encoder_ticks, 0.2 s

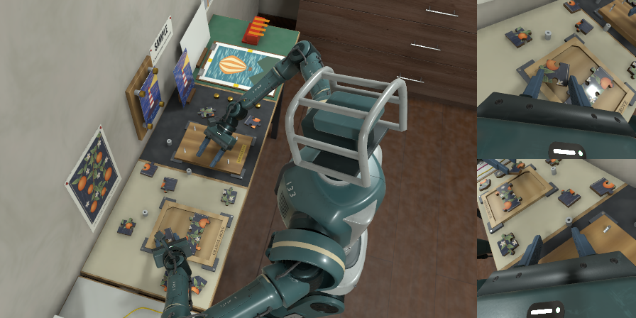R joints 78 66 -118 99 -22 19 -97, 452 -221 61, 34 71 -61, 90 -43 0, 58. L joints 82 48 -125 107 -4 -13 -96, 473 116 55, 48 -60 -64, -78 -63 0, 48. Torso joints 444. Base. Camera 106 626 1391, 14 -55 -83, -96 -28 2
2930,2793,703,3178,1795,2267,946,58,2977,2598,624,3261,1998,1904,952,48,444,0,0,2048

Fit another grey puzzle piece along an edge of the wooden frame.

2905,2846,737,3137,1824,2287,935,58,2897,2553,699,3333,2029,1653,989,40,444,0,0,2048
